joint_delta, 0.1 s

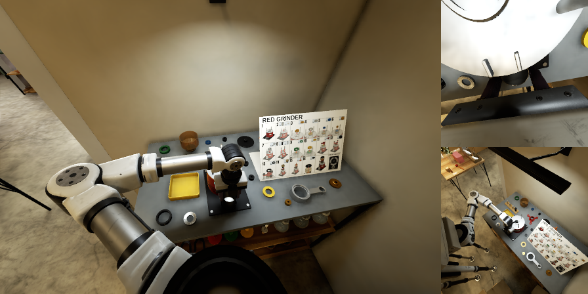R joints -66 93 96 137 92 84 96, 566 -9 67, -1 0 -100, 24 -97 0, 55. Torso joints 636. Base. Head 4 44. Camera 252 5 632, 72 5 -69, 6 -100 0

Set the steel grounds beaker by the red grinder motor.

R500500500500500500500490 B500500500
